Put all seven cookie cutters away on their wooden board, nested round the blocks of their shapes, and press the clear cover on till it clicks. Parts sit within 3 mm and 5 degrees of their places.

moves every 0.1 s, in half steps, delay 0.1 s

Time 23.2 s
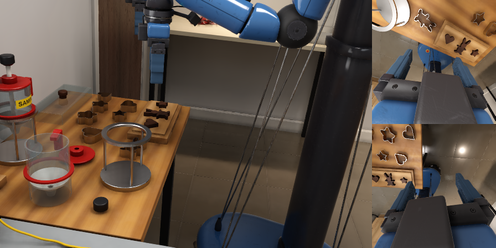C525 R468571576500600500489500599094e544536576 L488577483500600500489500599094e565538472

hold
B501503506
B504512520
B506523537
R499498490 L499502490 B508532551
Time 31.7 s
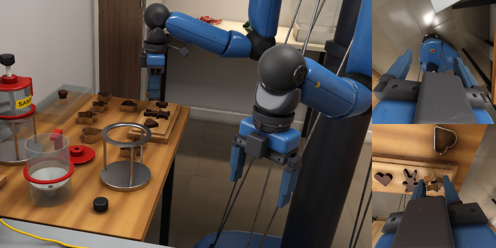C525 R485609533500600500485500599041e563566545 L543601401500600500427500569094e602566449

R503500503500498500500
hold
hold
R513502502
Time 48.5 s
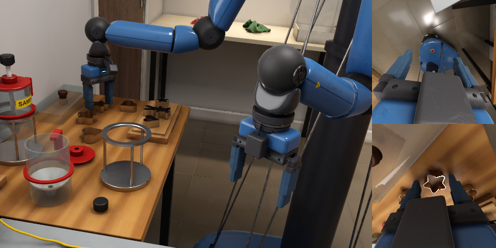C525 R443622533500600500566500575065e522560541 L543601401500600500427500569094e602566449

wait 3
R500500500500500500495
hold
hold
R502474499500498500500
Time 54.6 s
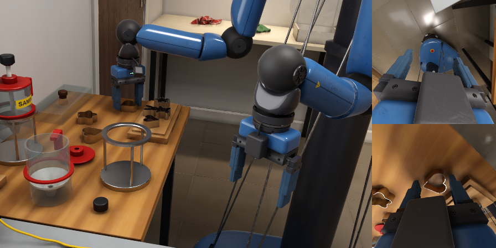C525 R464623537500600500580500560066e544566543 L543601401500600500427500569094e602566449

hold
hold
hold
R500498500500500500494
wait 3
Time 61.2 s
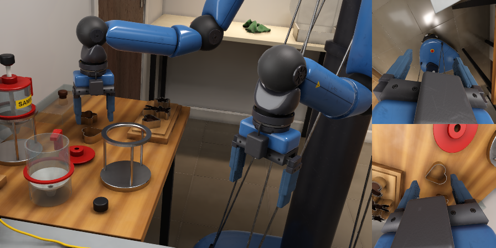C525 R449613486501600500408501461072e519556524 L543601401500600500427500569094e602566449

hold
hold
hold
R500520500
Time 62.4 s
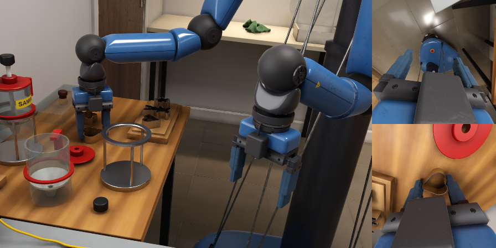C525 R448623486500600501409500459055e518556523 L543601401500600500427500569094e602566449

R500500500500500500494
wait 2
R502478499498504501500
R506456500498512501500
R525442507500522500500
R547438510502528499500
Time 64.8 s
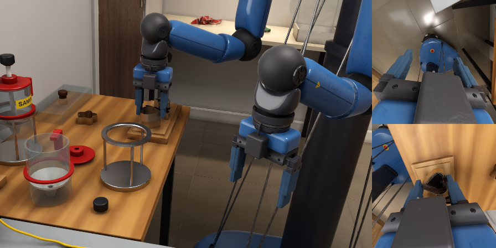C525 R486609496500600500401500515055e551566540 L543601401500600500427500569094e602566449

R503504510
R501506504
R501510502
R500512500
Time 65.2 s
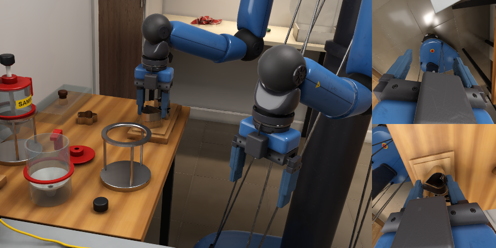C525 R486610498500600500401500515055e552566541 L543601401500600500427500569094e602566449

R500508500
hold
hold
hold
R500512500
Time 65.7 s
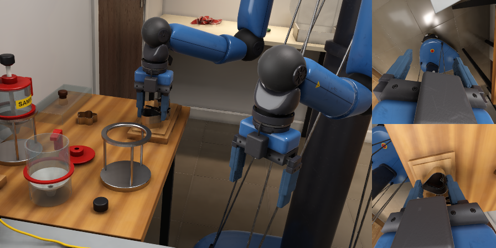C525 R486612498500600500401500515055e553566542 L543601401500600500427500569094e602566449

R500522500
R500520500
R500510500500500500510
R501506502500500500508
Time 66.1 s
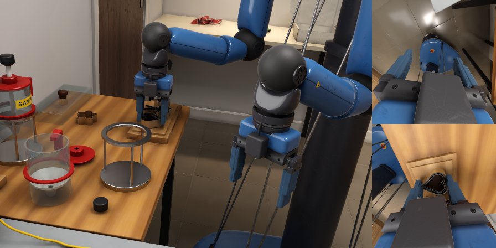C525 R486615498500600500401500515055e553566542 L543601401500600500427500569094e602566449

hold
R500500500
hold
hold
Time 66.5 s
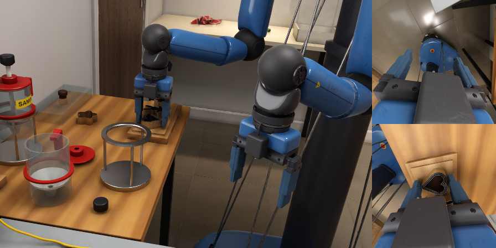C525 R486616498500600500401500515063e553566542 L543601401500600500427500569094e602566449

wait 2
R500480500
R496462501500502500509
R473466507500512500500
R446480515500524500500
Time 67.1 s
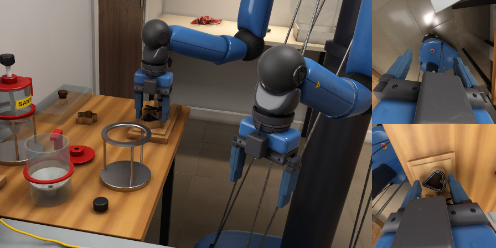C525 R486612498500600500401500516063e552566542 L543601401500600500427500569094e602566449

R421492521500536500500
R407498523500544500500
R401500525500546500500
R402500527500546500500
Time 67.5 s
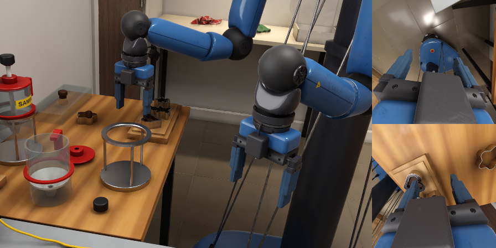C525 R470610503500600500409500540072e541565537 L543601401500600500427500569094e602566449

R402500527500546500500
R405500526500544500500
R415506523501542502500
R430514518503536501500
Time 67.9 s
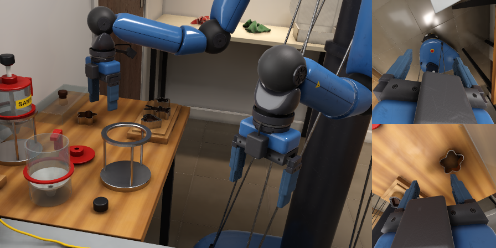C525 R448610509501600499428501569072e524560533 L543601401500600500427500569094e602566449

R459520511503526501500
R487522504501516502500
R498516501499508503500
hold
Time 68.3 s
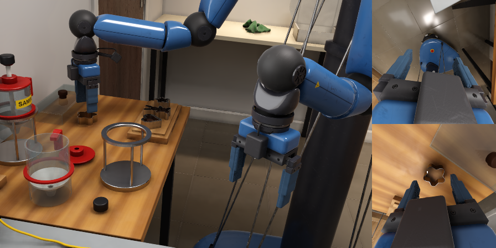C525 R438614511500600500444500583072e515556533 L543601401500600500427500569094e602566449

R502500499500500500500
hold
R500504500
R502520499
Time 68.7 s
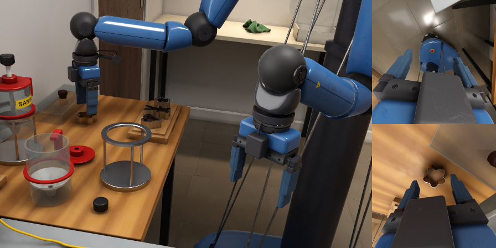C525 R438615511500600500445500584072e515556533 L543601401500600500427500569094e602566449

R502536499
R500536500
R500524500500500500479
R500512500
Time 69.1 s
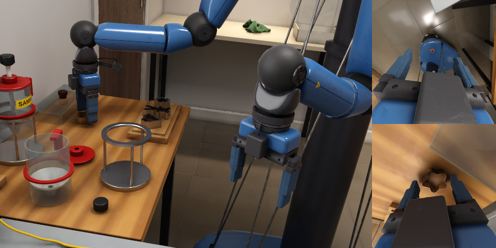C525 R438621511500600500445500584072e515556532 L543601401500600500427500569094e602566449

R500504500
hold
hold
hold
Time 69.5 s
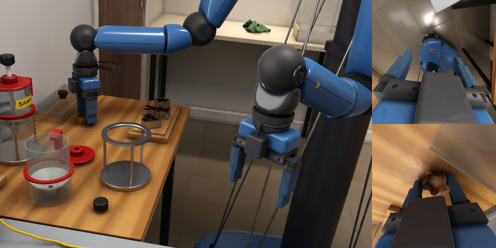C525 R438623511500600500445500584056e515556532 L543601401500600500427500569094e602566449

hold
R500500500500500500495
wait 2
R503474501500498500500
R507448502500496500500
R524430509500494500500
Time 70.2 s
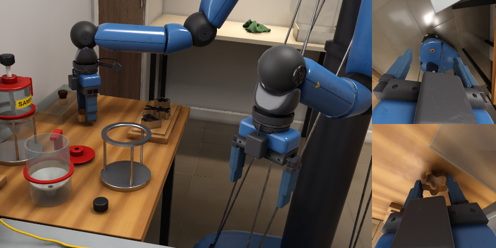C525 R439619511500600500444500583055e515556533 L543601401500600500427500569094e602566449

R546424519500492500500
R570446528500490500500
R589474535499490498500
R598492538501490497500
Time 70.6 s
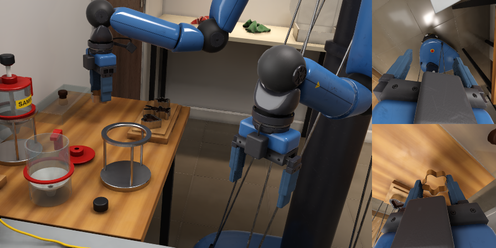C525 R450606516499600500439500579055e525561535 L543601401500600500427500569094e602566449

R601500540502490499500
R601502540500490500500
R600502538499490498500
R593504536499490498500
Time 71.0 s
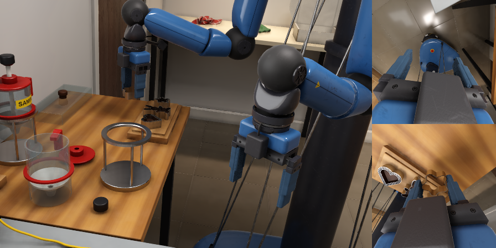C525 R472606524499600500433500574055e546566541 L543601401500600500427500569094e602566449

R581508531502490499500
R555514522502494499500
R529516512
R512510505499498498500
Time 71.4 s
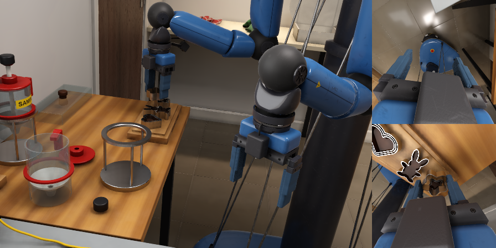C525 R488608530500600500429500570055e564566545 L543601401500600500427500569094e602566449

R503504501
hold
hold
R509500508
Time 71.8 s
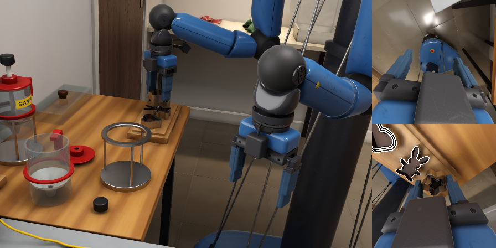C525 R488609531500600500428500570055e565566546 L543601401500600500427500569094e602566449

R516502516
R516502516
R512504513
R507504508
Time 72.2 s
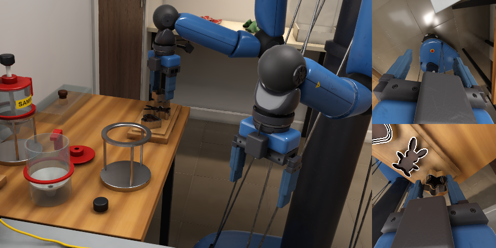C525 R491609533500600500428500570055e568565546 L543601401500600500427500569094e602566449

R503506503
R502514499
R502522499
R500524500
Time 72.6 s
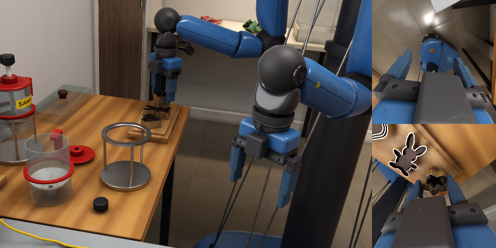C525 R492612534500600500428500570055e570565546 L543601401500600500427500569094e602566449

R500524500500500500510
R500516500501500502508
R500506500
R500502500
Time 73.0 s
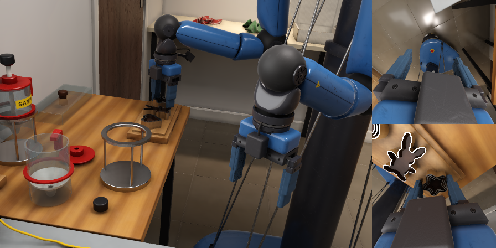C525 R492616534500600500428500570055e571565546 L543601401500600500427500569094e602566449

hold
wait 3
R500498500
hold
hold
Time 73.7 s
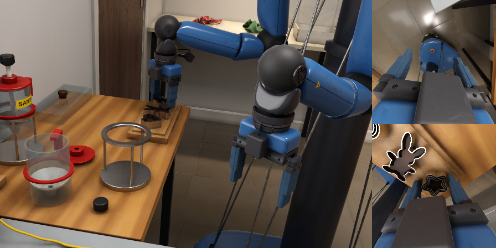C525 R492616534500600500428500570063e571565546 L543601401500600500427500569094e602566449

hold
R500478500500502500500
R494456500500506500487
R468444499500518500500
R439446498499528498500
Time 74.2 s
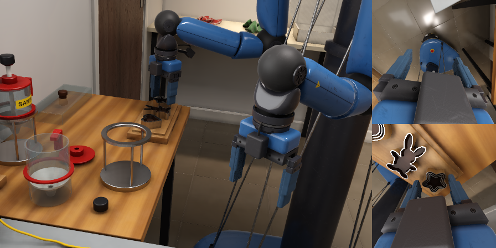C525 R491612534500600500430499571063e570565546 L543601401500600500427500569094e602566449

R413466498499532498500
R399488498500534500500
R396496497500534500500
R398498496500534500500
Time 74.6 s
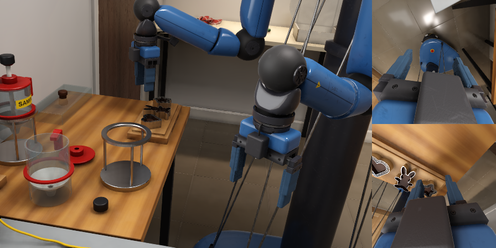C525 R474604534500600500449500586050e550566543 L543601401500600500427500569094e602566449

R396498497501534502500
R397498499501534502500
R397498499501534502500
R396500497501532502500
